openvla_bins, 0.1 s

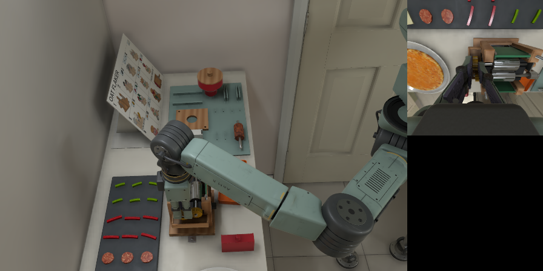R -51 182 1010, 5 68 73, 0 -73 68, 12. Camera 1728, -5 -69 -73

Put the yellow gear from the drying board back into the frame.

128 126 130 128 128 128 1
